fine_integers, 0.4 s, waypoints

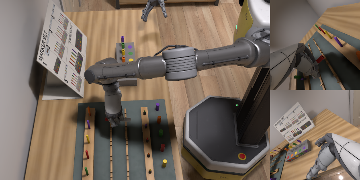R 526 -186 139, -2 90 -43, 91 -16 -38, 104, tips 9 -10 133, 25 112 135, 6 113 135, -11 113 131. L 625 430 71, -20 -5 -98, 17 -98 1, 2, tips 17 -37 122, 19 -63 124, 7 -47 71, -10 -43 63. Base. Camera 460 1104 1145, 8 -62 -78, -99 -13 0
52624,-18625,13936,-17436,-11414,-7033,10370,876,-998,13307,2484,11227,13491,647,11270,13534,-1136,11310,13134,62506,43038,7102,30825,2691,-3150,198,1742,-3686,12207,1899,-6325,12356,678,-4682,7110,-1041,-4346,6337,0,0,0

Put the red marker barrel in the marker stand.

52626,-18656,13927,-17443,-11417,-7043,10370,877,-993,13308,2491,11221,13493,655,11266,13535,-1140,11305,13136,62806,35211,11290,30434,1023,3407,0,1735,-4107,12083,1906,-5802,12175,676,-4725,7051,-1144,-4626,6151,3,-4,4
